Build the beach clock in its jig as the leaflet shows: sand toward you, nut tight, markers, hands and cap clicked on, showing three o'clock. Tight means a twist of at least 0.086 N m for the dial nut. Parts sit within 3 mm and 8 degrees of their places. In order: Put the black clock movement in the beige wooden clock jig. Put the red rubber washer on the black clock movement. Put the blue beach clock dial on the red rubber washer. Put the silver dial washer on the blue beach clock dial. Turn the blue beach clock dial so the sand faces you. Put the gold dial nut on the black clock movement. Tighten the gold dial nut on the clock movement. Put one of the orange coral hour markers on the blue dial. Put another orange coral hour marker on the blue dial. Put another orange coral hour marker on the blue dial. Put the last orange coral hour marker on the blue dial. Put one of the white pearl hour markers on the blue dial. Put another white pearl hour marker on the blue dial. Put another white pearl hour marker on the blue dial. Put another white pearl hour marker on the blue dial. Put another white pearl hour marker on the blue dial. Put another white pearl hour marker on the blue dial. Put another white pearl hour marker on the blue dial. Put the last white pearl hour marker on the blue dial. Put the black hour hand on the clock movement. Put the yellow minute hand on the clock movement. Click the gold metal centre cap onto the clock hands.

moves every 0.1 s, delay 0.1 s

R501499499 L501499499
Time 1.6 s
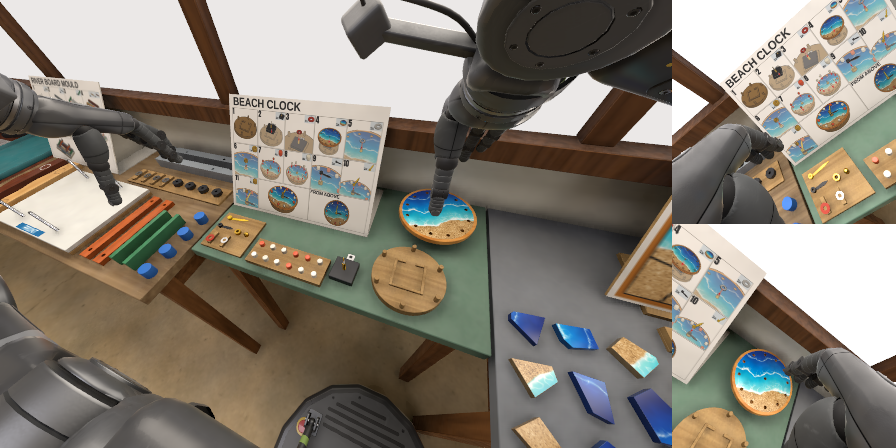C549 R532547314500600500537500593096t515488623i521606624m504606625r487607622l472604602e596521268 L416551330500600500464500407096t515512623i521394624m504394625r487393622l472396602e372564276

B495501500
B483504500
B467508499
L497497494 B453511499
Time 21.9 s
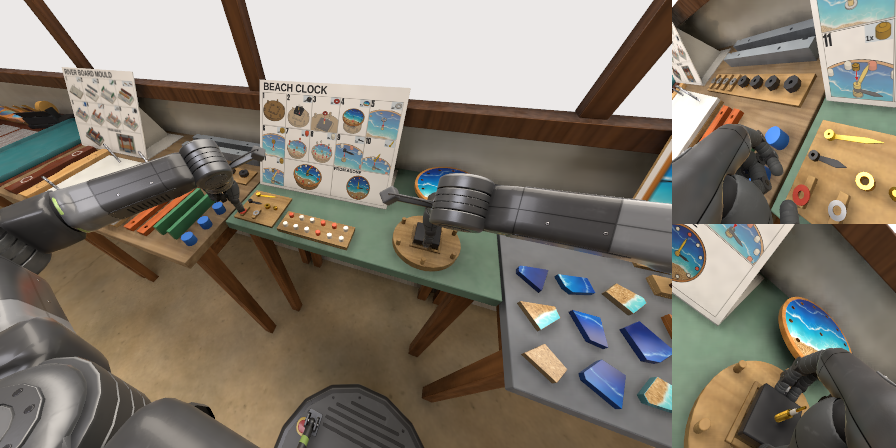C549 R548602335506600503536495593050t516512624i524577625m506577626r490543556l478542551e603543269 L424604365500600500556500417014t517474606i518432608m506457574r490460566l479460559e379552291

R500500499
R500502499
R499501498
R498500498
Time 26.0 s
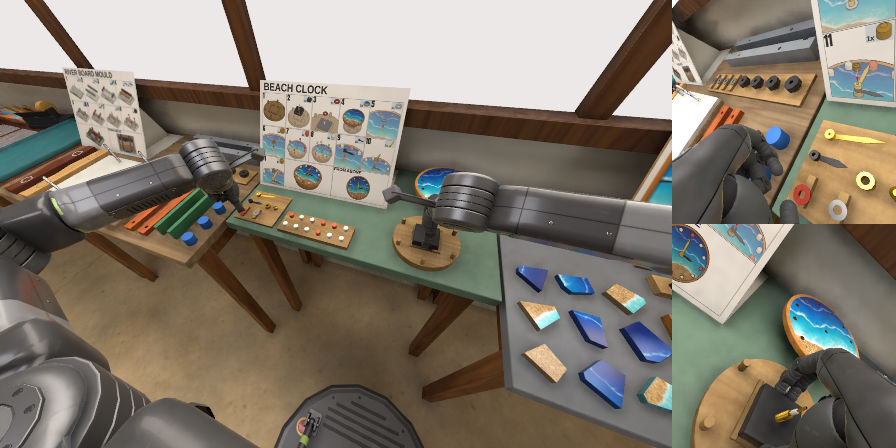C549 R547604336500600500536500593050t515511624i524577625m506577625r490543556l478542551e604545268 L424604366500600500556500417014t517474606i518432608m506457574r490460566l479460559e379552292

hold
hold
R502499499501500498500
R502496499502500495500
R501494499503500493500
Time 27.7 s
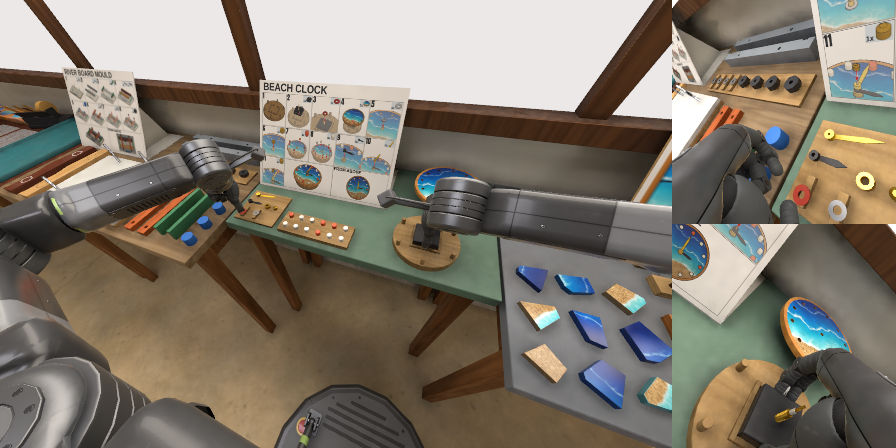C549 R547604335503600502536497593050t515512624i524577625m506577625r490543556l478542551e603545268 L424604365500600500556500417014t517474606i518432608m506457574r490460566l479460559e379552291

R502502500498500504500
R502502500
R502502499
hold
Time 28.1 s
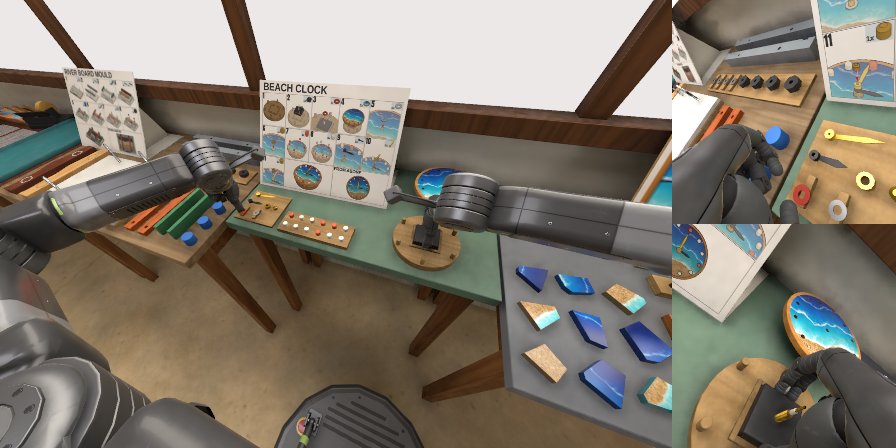C549 R548605336500600500536500593050t516512625i524577625m506577625r490543556l478542551e604546268 L424604365500600500556500417014t517474606i518432608m506457574r490460566l479460559e379552291

R501500499
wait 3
Rt501521497i499489498m500490498
Rt500507500i499496500m500497500
Rt500499500i500501500m500501500
Rt500499500m500501500
Rt500499500i500502500m500502500
Rt500498500i500502500m500502500
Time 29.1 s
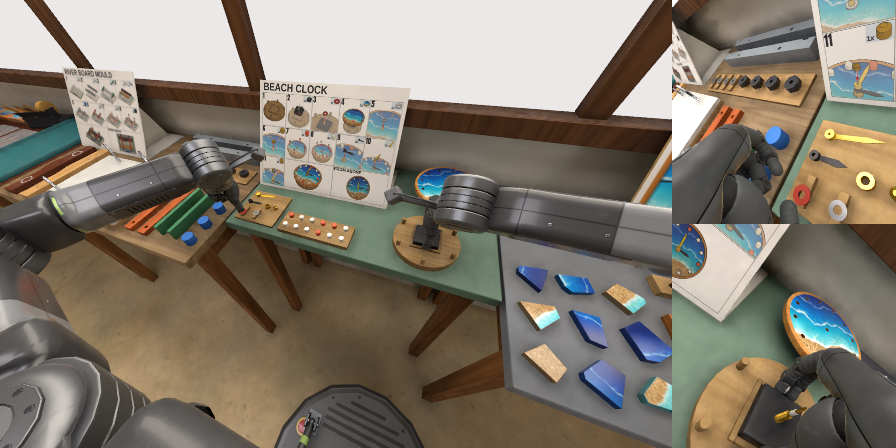C549 R548606336500600500536500593055t516509625i524579626m506579626r490543556l478542551e605546268 L424604366500600500556500417014t517474606i518432608m506457574r490460566l479460559e379552291

Rt500496500i500507500m500508500r500499501l500499501
Rt500494500i500509500m500512500r500499502
Rt500497500r500498506l501498505
Rm500504500r500499504l501499504
R501496499t499501500r500497504l501498504 L500500499
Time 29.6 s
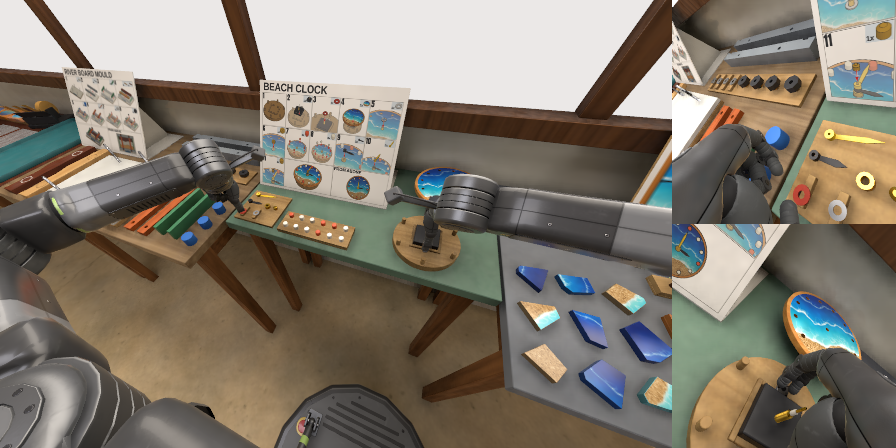C549 R548606336500600500536500593070t516504625i524588626m506590626r490541560l478540554e605546268 L424604365500600500556500417014t517474606i518432608m506457574r490460566l479460559e379552291

R501483499m500498500r500498503l501499503 L500508499
R501468499t500497500i500504500m500503500r500499503 L500517500
R503453498t500491500i500510500m500509500r500500502l500500502 L501520500
R508448496t500486499i500513500m500514500r500500502 L501516499
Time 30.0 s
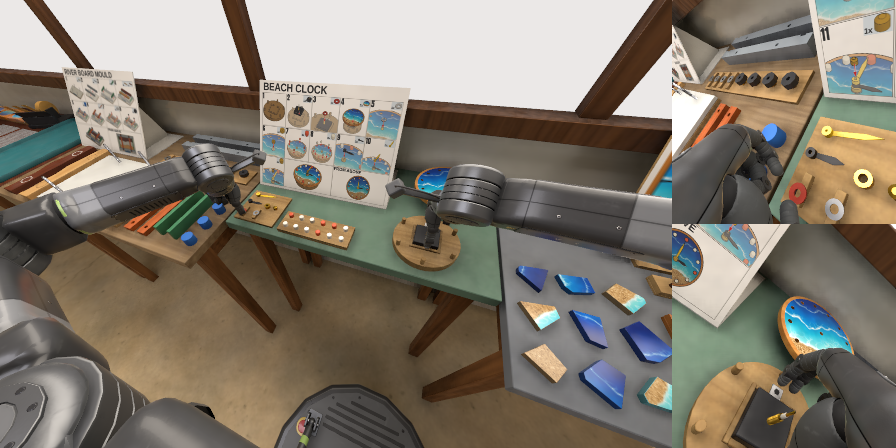C549 R548598336500600500536500593072t515503625i524590626m506591626r490539564l479539558e605541267 L424609366500600500556500417014t517474606i518432608m506457574r490460566l479460559e379553292

R523452492t500487498i500514498m500514499r500501502l500500501 L500508498
R537463488l500500501
R541474487t500496499m500504500
R534480490 L501498499
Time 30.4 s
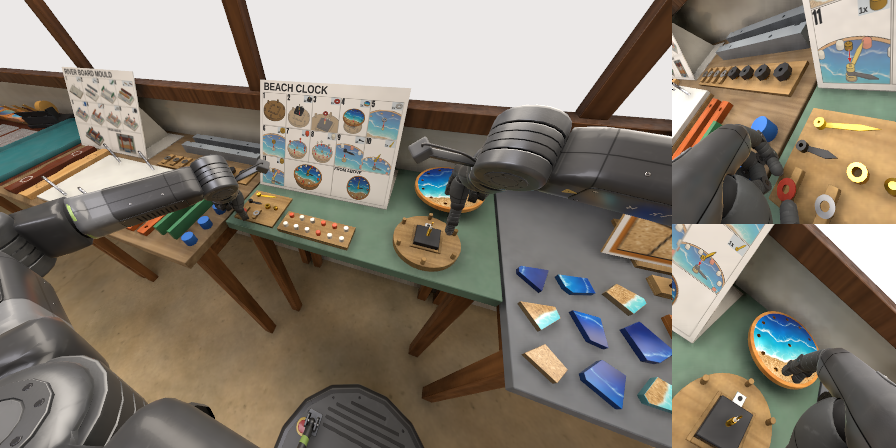C549 R558581333500600500536500593096t515489623i524605624m506606625r490540566l479539559e613534257 L424613366500600500556500417014t517474606i518432608m506457574r490460566l479460559e379554292

R519489494
hold
hold
Lt500497500i500503500
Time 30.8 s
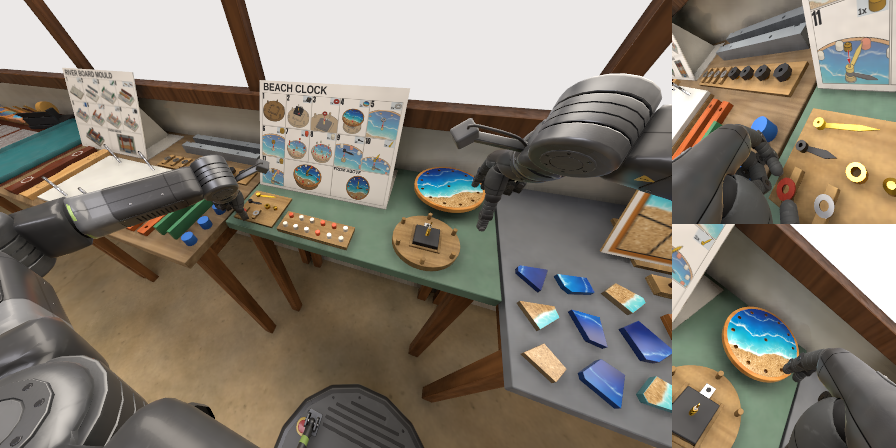C549 R565577331500600500536500593096t515488623i524606624m506606626r490540566l479539559e615533254 L424613366500600500556500417014t517474606i518432608m506457574r490460566l479460559e379554292

Lt500495500i500505500
L501498499
Li500505500
Lt500503500i501505500
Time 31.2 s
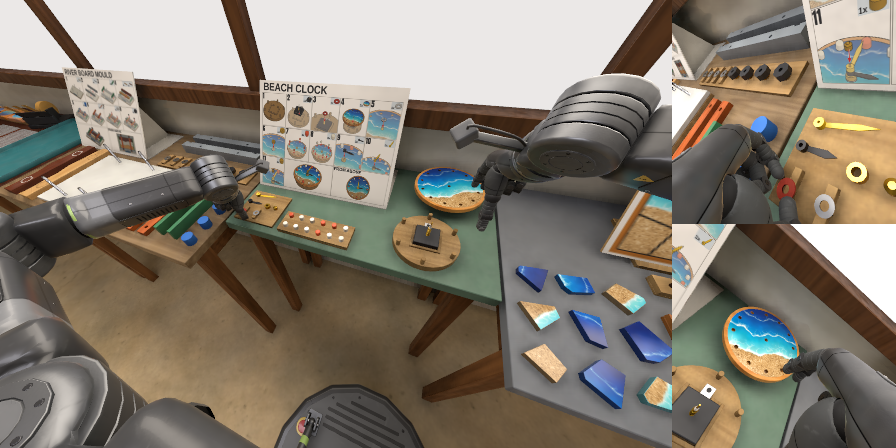C549 R565577331500600500536500593096t515488623i524606624m506606626r490540566l479539559e615533254 L424613366500600500556500417008t517470607i518436608m506457574r490460566l479460559e379554292

Li501505500
Lt500500499i500501499m500500499
Lt500496499i500502499m500500497r500500497l500500498
hold
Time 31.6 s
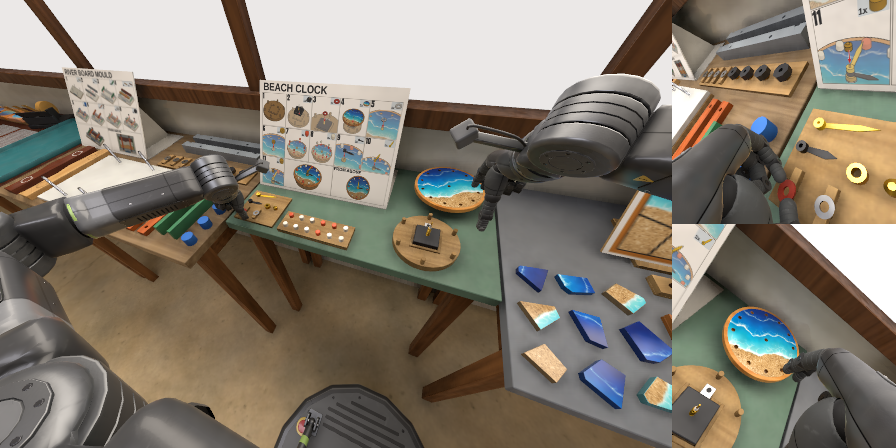C549 R565577331500600500536500593096t515488623i524606624m506606626r490540566l479539559e615533254 L424613366500600500556500417008t517471606i518440608m506457574r490460566l479460559e379554292

Lm500500497r500500497l500500497
Li501504498m500500497r500500497
Lm500500497l501499498
Lt500498499m500500497r500499497l501499498
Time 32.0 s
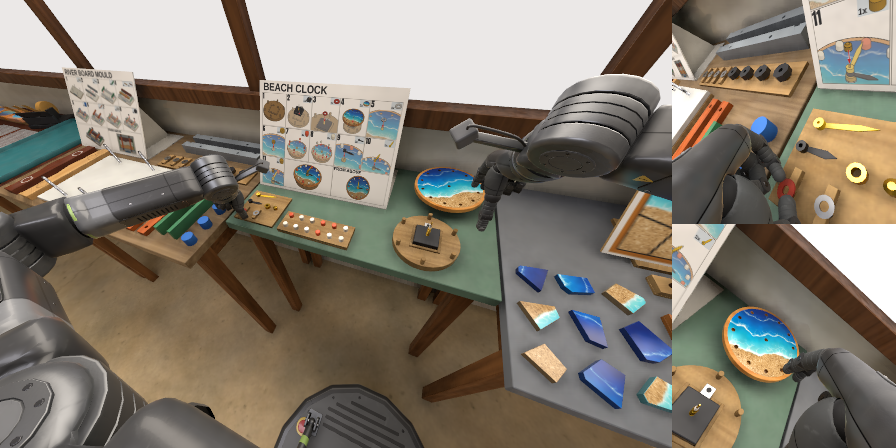C549 R565577331500600500536500593096t515488623i524606624m506606626r490540566l479539559e615533254 L424613366500600500556500417006t517469607i518439608m506457570r490460562l478460556e379554292

hold
hold
Lm500499499r500499499l500500499
hold
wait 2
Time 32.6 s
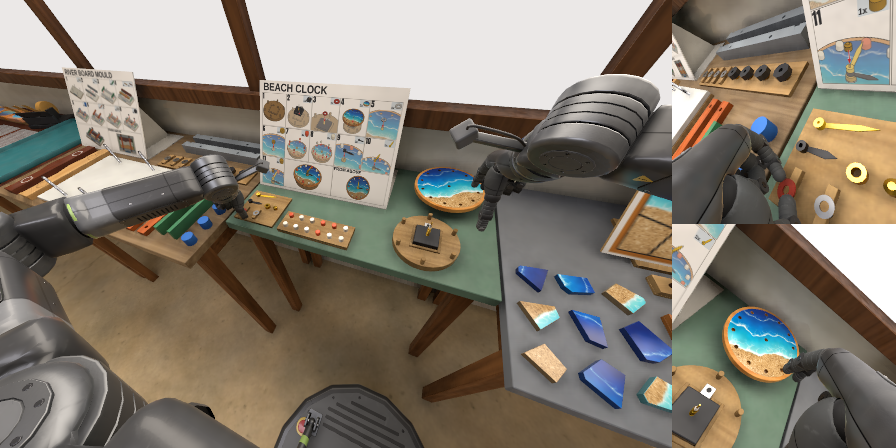C549 R565577331500600500536500593096t515488623i524606624m506606626r490540566l479539559e615533254 L424613366500600500556500417006t517469607i518439608m506456567r490459559l478459554e379554292

Ri499500500r500500502l500500501
Ri498500500m499500500r499498516l501497507
Ri497500500m498500500r497517545l500504532
Rr496550553l496532547
Rr498565537l491563535
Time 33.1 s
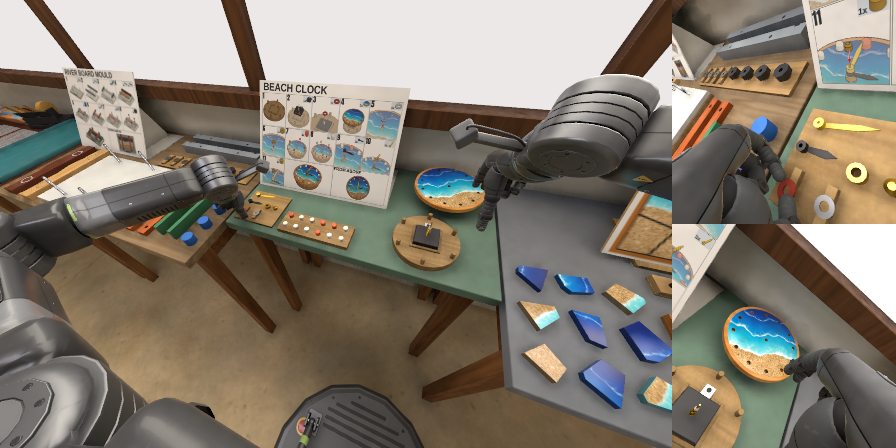C549 R565577331500600500536500593096t515488623i521606624m505606626r488554610l479542592e615533254 L424613366500600500556500417006t517469607i518439608m506456567r490459559l478459554e379554292

Rr500545513l491558513
Rr501523499
Rr500510498l501513495
Rl502506497
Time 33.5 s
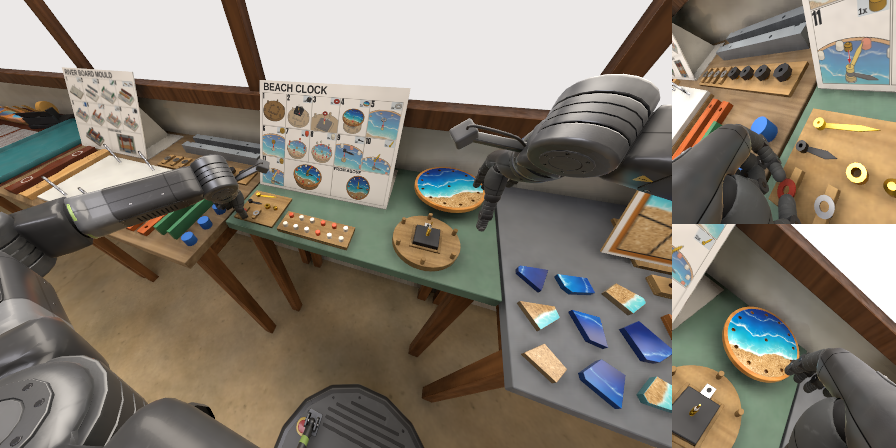C549 R565577331500600500536500593096t515488623i521606624m504606626r488604622l470600604e615533254 L424613366500600500556500417006t517469607i518439608m506456567r490459559l478459554e379554292

Lt500499499i500502499
hold
Li500503499m500500501r500500501l500500501
hold
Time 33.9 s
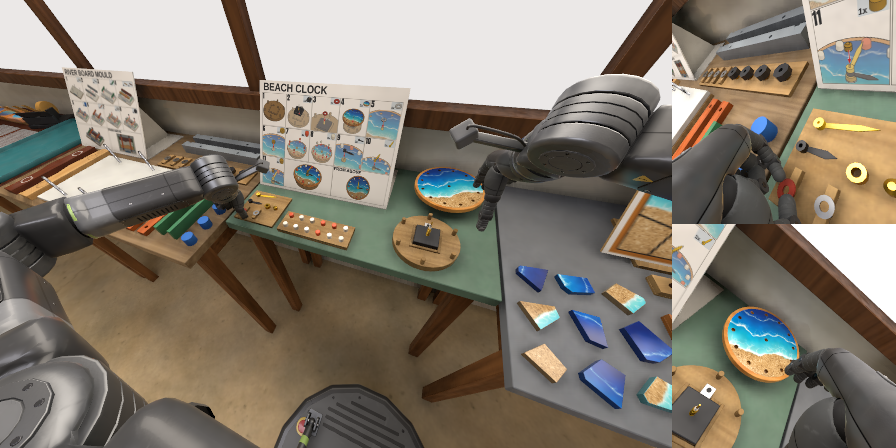C549 R565577331500600500536500593096t515488623i521606624m504606626r487607621l472604602e615533254 L424613366500600500556500417006t517469606i518439608m506456567r490459559l478459554e379554292

hold
hold
R503500500500502502500t500510502i500489502m500494500r500494500l500496502
R505500502500506504500t500516502i500484502m500489500r500489500l500492504
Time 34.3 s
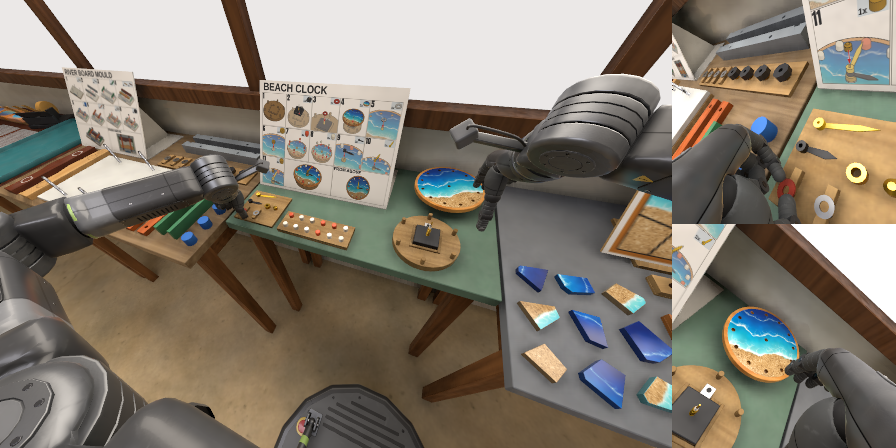C549 R565577331499600500536501593096t515489623i521604624m504605626r487606622l472603603e615533254 L424613366500600500556500417006t518469606i518439608m506456567r490459560l478459555e379554292

R508502504499510506500t500516501i500485501m500489500r500488500l500492504
R510503506499513508500t500511500i500489500m500489500r500488500
R512504507499515510500t500509500i500490500m500488500r500488500l500494503
R513504507499517510500t500512500i500489500m500488500r500488500l500490503
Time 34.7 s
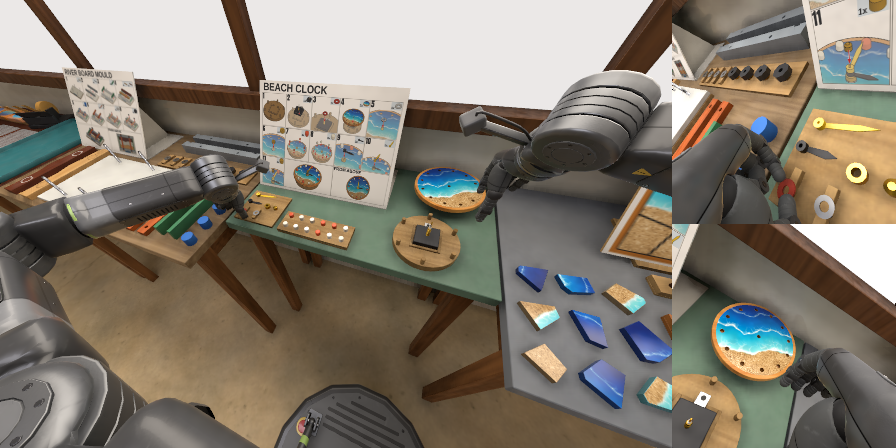C549 R568578334488599499551507586066t515507625i521586626m504590626r487590622l472595607e615535254 L424613366500600500556500417006t518469606i518439608m506456567r490459560l478459555e379554292

R513504507498517510500t500512500i500489500m500488500r500488500l500486502
R512504507498517510500t500510500i500489500m500488500r500488500l501486501
R512504507499516511500t500509500i500488500m500488500r500488500l500489500 L500497499
R512505507499516510500t500509500i500494500m500488500r500488500l500489500 L500495499
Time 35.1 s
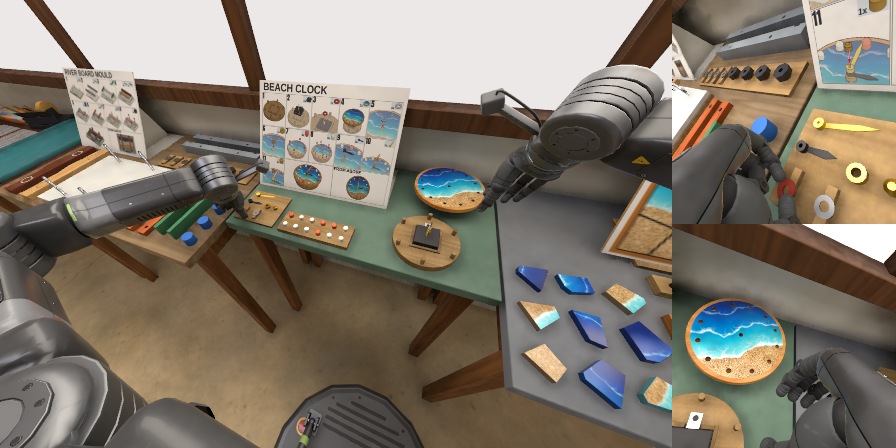C549 R572580337474597501568517572039t515520625i521572626m504575626r487575622l473578609e615538255 L424612366500600500556500417006t518469606i518439608m506456567r490459560l478459555e379554292

R513505507499517510500t500503500i500495500m500494500r500495500l500491500 L501491499
R512504507499517510500t500504500m499495500r500496500l500496500 L502488498
R512504506499517511500t500503499i500496499m500499499l500498500 L509482497500501500500
R512504506498516511500t500506498i500496499m500498499 L519478494500503500500
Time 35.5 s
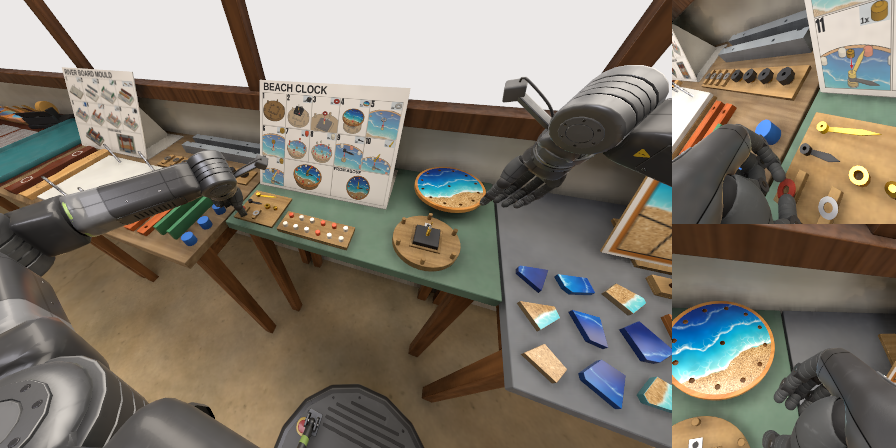C549 R576583341461592507579529554026t515526625i521566626m504567625r487568622l472570609e616540255 L425608365500600500556500417006t518469606i518439608m506456567r490459560l478459555e379553292

R513504506498516510500t500502500i500500499m500499500 L537480490500505500500
R513505507498516510500i500501500 L550486487500507501500
R512505507499517510500 L557490485500508501500e523503528
R512505507499517511500 L558491485500509500500e526501529
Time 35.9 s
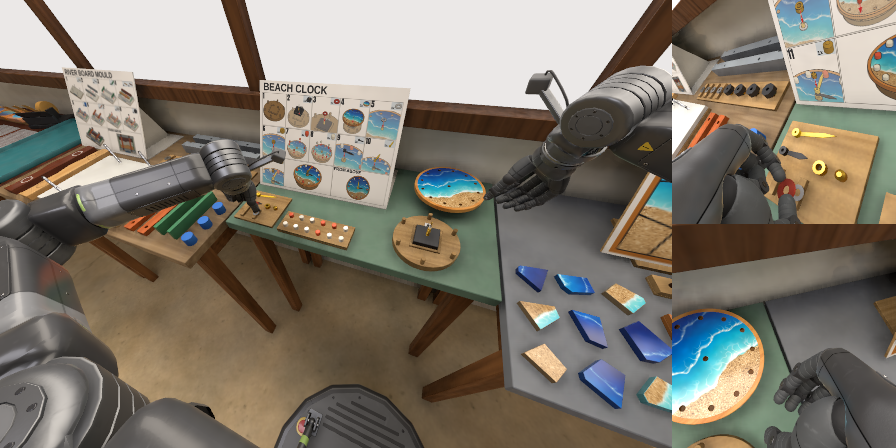C549 R581585344451586514584542534024t515528625i521566625m504566625r487567622l472569610e615543256 L442603361500600500548500413006t518469606i518439608m506456567r490459560l478459555e385554300

R511504506499517510500 L558490484500509500500
R511505505498516510500 L557491484500508500500
R511504506499516510500 L558490484500508500500
R512505506499517511500 L558491484500508500500
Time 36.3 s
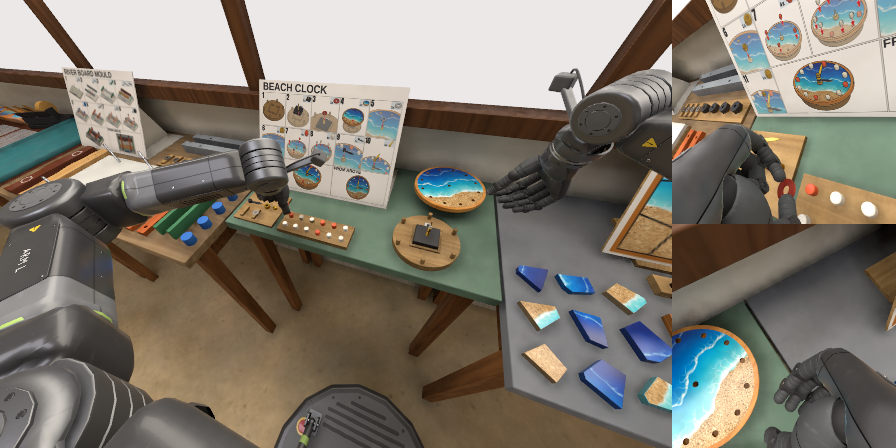C549 R584586347443579525582555514024t515528625i521566625m504566625r487567622l472569610e615545256 L465599355500600500538500408006t518469606i518439608m506456567r490459560l478459555e398555312

R512505506499517511500 L559490484500508500500e544499528
R512505506498517510500 L558491484500508499500
R511504506498516510500 L558490484500509499500
R510504506499516510500 L557491484500509500500e549486519
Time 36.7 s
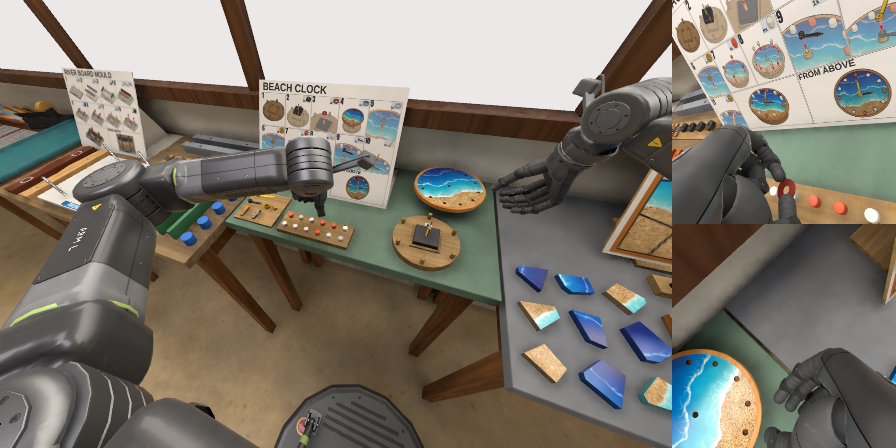C549 R589588351440571536575566494024t515528625i521566625m504566625r487567622l472569610e614548257 L488596349500600500527500404006t518469606i518439608m506456567r490459560l478459555e416555322

R510505506499517511500 L558491485500508500500e551473517
R510504506499517510500 L557490485500508500500e551475513
R510505505498516510500 L556491484499508500500e552481508
R509504506499516510500 L557490484500508499500t499500499i501504498e552481504
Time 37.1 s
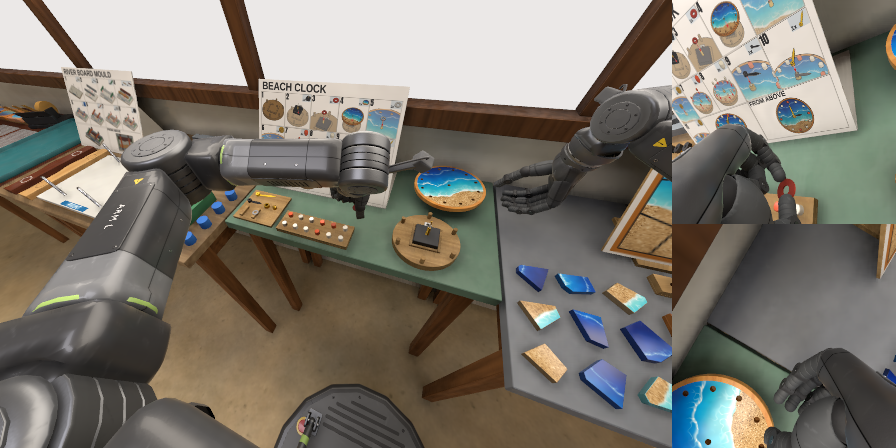C549 R593590354440563549561576477024t515528625i521566625m504566625r487567622l472569610e614550258 L511592344499600500516500401006t518469606i518439608m506456567r490459560l478459555e436546327

R509505506499517511500 L557491485500508499500e552484501
R509505506498517510500 L557493485500509499500t499499499e553493498
R508503506498515510500 L557495485500509500500r500500499e552498495
R507503505499513508500 L554499485501508499500l501500499e549500493
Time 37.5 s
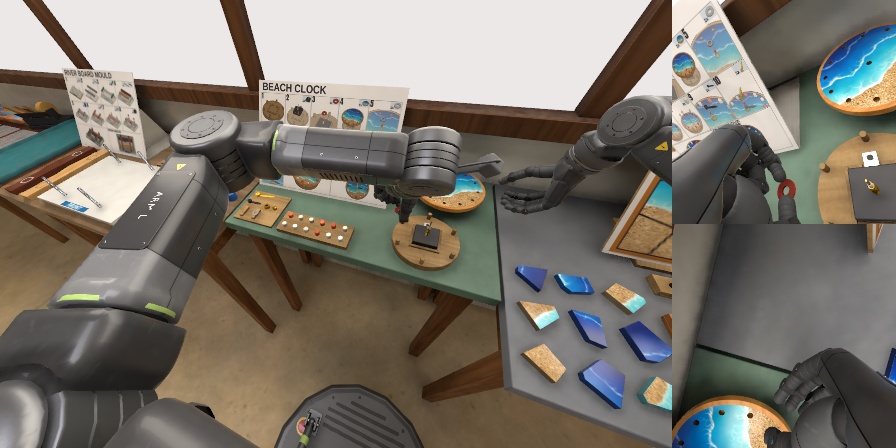C549 R597593357444556561543583463024t515528625i521566625m504566625r487567622l472569610e612553259 L534590338500600500505500400006t517469607i518440608m506456567r490459560l478459555e457542327

R505503503499510506500 L540509488500506499500m500500499
R503500502500506503500 L524515493500504499500
R500498501500503501500 L510512497
hold
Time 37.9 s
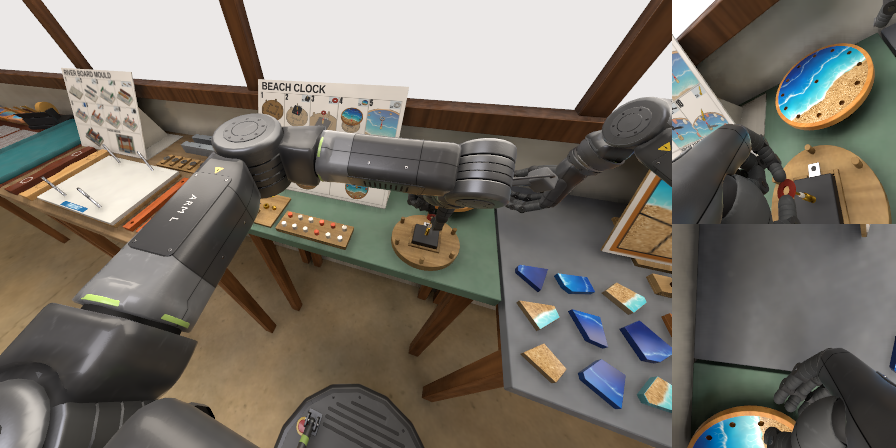C549 R598593358447553566534585459024t515528625i521566625m504566625r487567622l472569610e612553259 L546594335500600500498500400006t517469607i518440608m506456567r490459559l479459554e467544325

R498499499500500500500
hold
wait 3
R497498499 L497499500
hold
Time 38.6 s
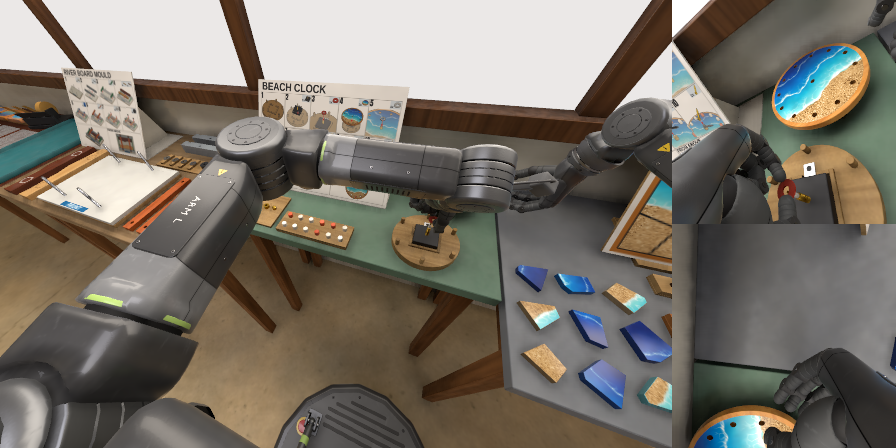C549 R598593358447553566533585459024t515528625i521566625m504566625r487567622l472569610e612553259 L546595335500600500498500400006t517469607i518440608m506456567r490459559l479459554e467544325

hold
L498499500
hold
hold
L499505500t500497499i501504498
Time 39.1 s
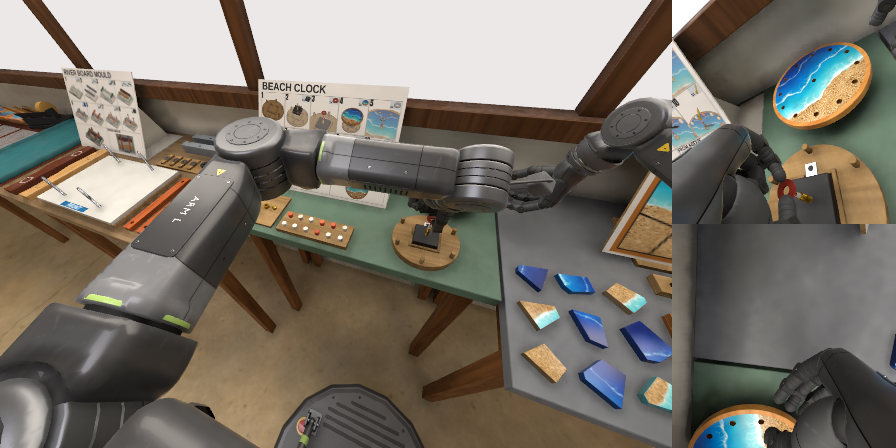C549 R598593358447553566533585459024t515528625i521566625m504566625r487567622l472569610e612553259 L546595335500600500498500400006t517469607i518440608m506456567r490459559l479459554e467544325

L498510500m500500502r500500501l500501501
L498514500r500500502l500501502
L498515500m500501503
L499516499r500500502
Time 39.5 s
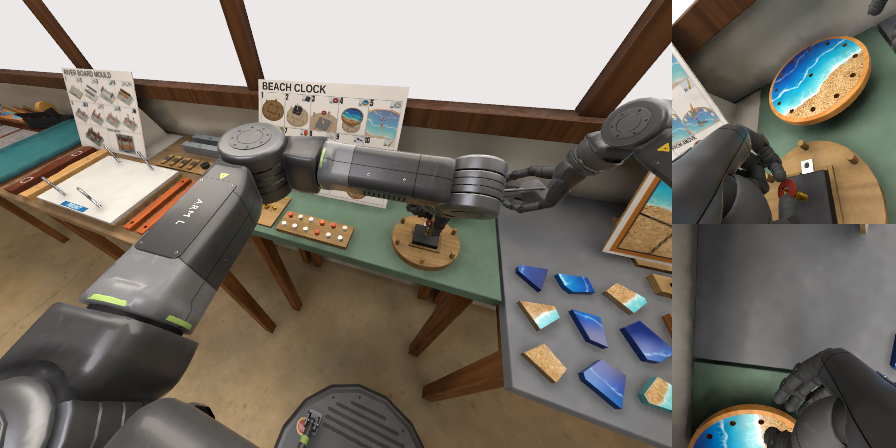C549 R598593358447553566533585459024t515528625i521566625m504566625r487567622l472569610e612553259 L545600335500600500498500400006t517469607i519440608m506456569r490459561l478460555e467547325

L499515499
L499515499l501500501
L499514499t500498498i500503498l500500501
L499508500t500499499i500501499l500500499
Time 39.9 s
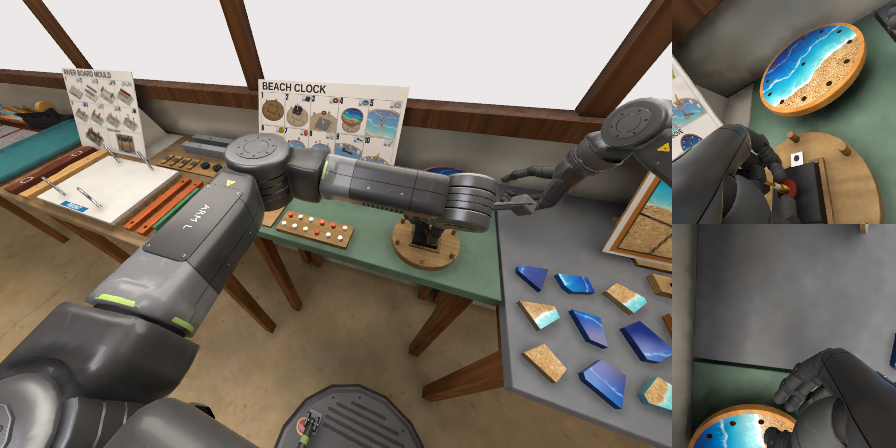C549 R598593358447553566533585459024t515528625i521566625m504566625r487567622l472569610e612553259 L546606335500600500498500400005t517469607i519440608m506457570r490459562l479460556e467551325

L499503500t500501500i500499500l500500499
Lt500502500i500499500
Lt500503501i500498500
Lt500503500i500497500
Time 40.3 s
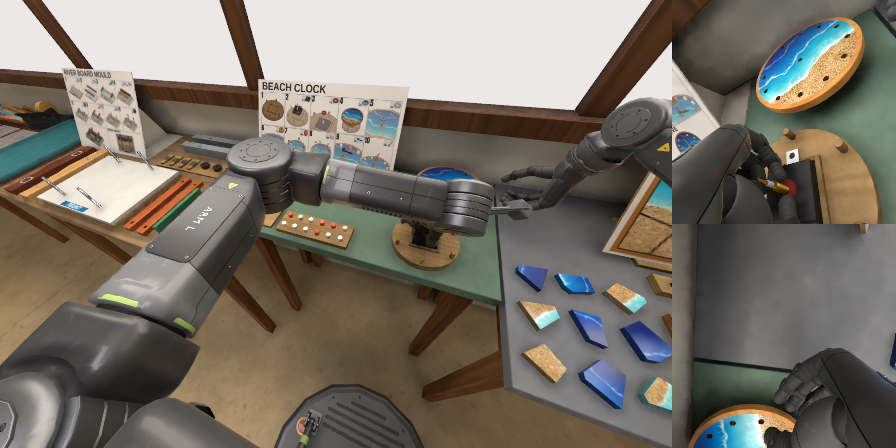C549 R598593358447553566533585459024t515528625i521566625m504566625r487567622l472569610e612553259 L546607335500600500498500400008t517470607i518438608m506457570r490459562l478460556e467552325

Lt500505500i500496500
hold
Lt500501500i499497500m500500502r500500501l500500502
Lm500500503r500500502
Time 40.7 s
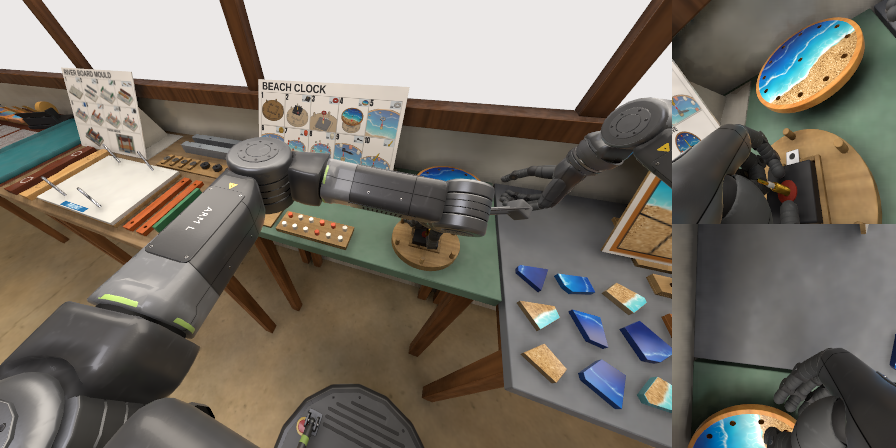C549 R598593358447553566533585459024t515528625i521566625m504566625r487567622l472569610e612553259 L546607335500600500498500400014t517475607i518434608m506457570r490459562l478460556e467552325

R498501500 L499496499t500498500m500500503e502495499
R497512501 L499483499m500500502r500500502l500500502
R494524503 L498468500t500499499i500501499m500500502r500501502l501501502
R491530505 L491458501500502500500i500501500l500500501
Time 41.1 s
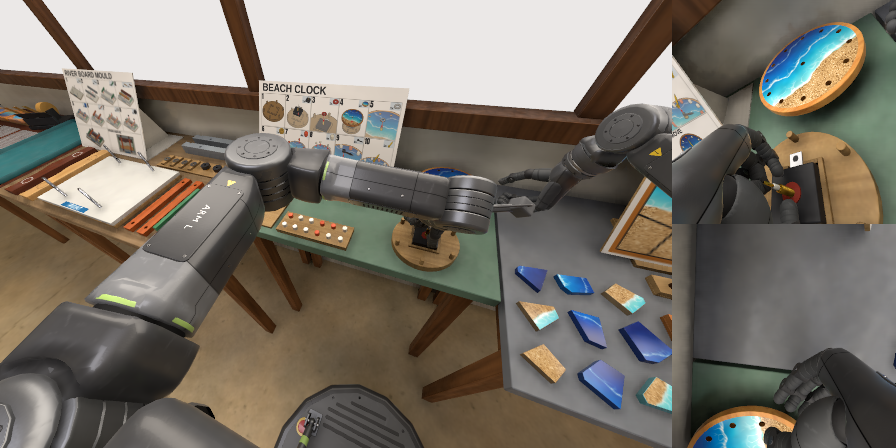C549 R597599359447553566533585459024t515528625i521566625m504566625r487567622l472569610e612556260 L546602335500600500498500400013t517473607i518433608m506457573r490459565l478461559e467548326

R487524509 L482457504500506501500l501500501
R484514511 L465470508500511500500e457483507
R482505512 L450487513500516500500e437492507
R482500512 L442500515500518500500e426502503
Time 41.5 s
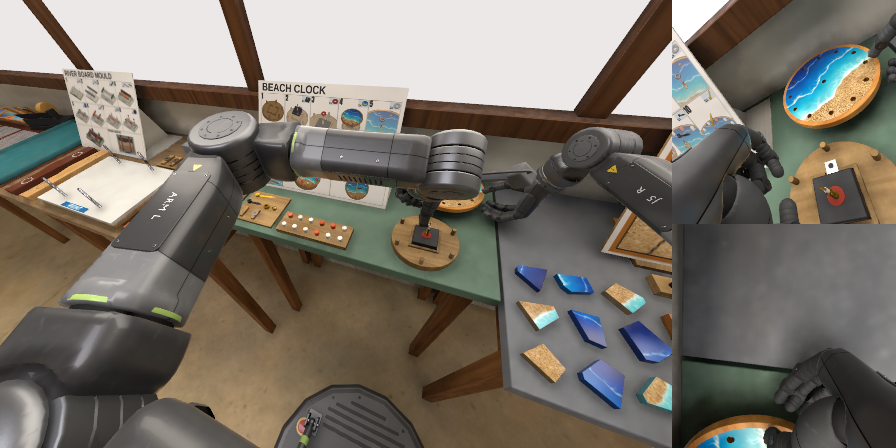C549 R592605363447553566533585459024t515528625i521566625m504566625r487567622l472569610e607559264 L533590338500600500485500401012t517473606i518434608m506457574r490460566l479461559e451541328

R483498512 L441503515500519500500e423506496
R490498507 L443505513500519500500e425508489
L443507514500519500500e425509482
L443506514500519500500
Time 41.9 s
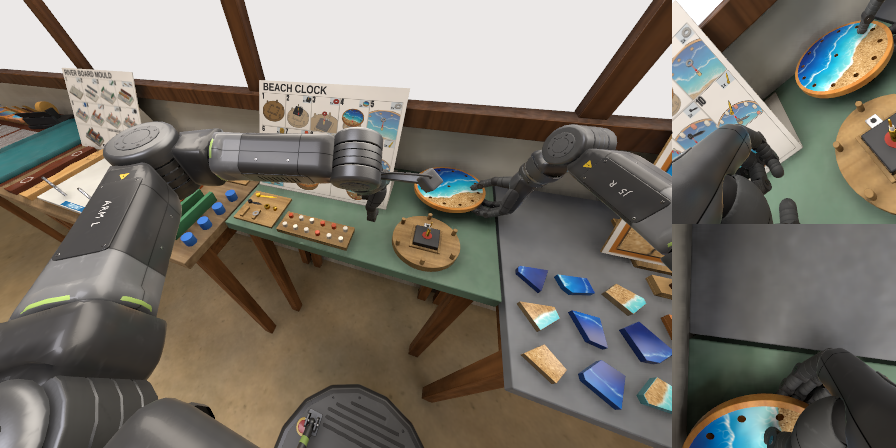C549 R588606367447553566534585459024t515528625i521566625m504566625r487567622l472570610e604559267 L511593344500600501460501409012t517473606i518434608m506457574r490460566l479461559e421545324

L443506514499518500500
Rl501499499 L443505515500518500500
Rl501498499 L443506514500519500500
L443506514500519500500
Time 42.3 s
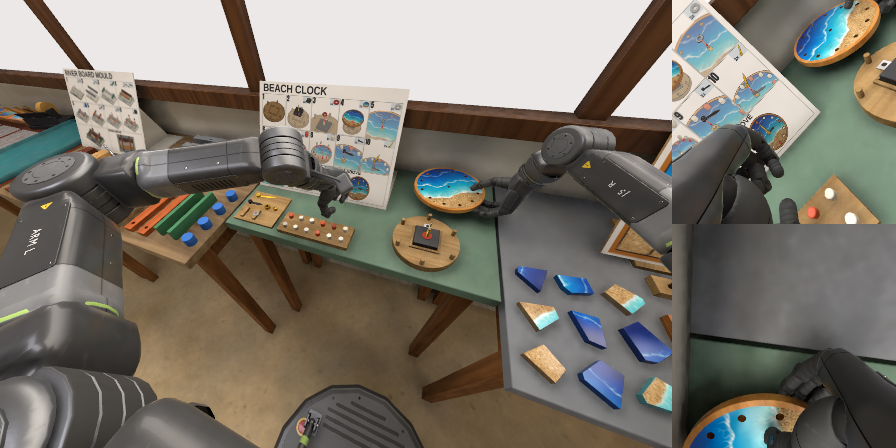C549 R588606367447553566534585459024t515528625i521566625m504566625r487567622l473569609e604559267 L489596350500600500438500422012t517473606i518434608m506457574r490460566l479461559e396548311

L443506514500519500500
L444505515500519500500
L444505515500519501500
L443506515500519501500
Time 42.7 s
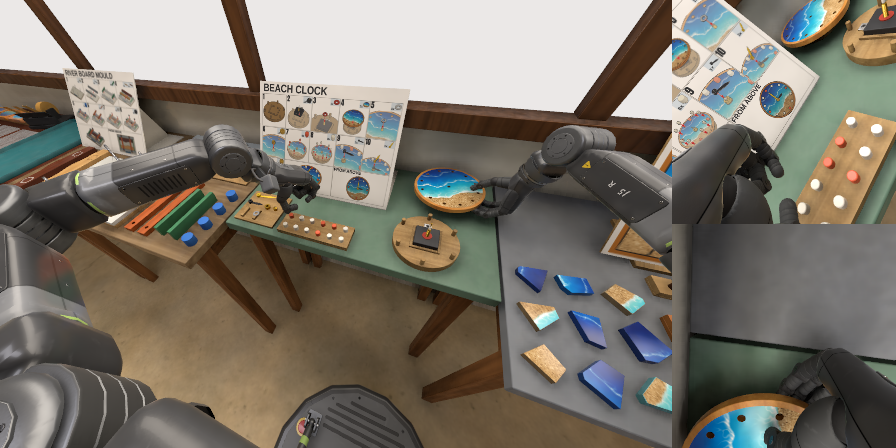C549 R588606367447553566534585459024t515528625i521566625m504566625r487567622l473569609e604559267 L466598357500600500420500440012t517473606i518434608m506457574r490460566l479461559e383550297

L444506514500519500500
Rl500499501 L443506514500519500500
L446506513501519500500
L456509510501516500500
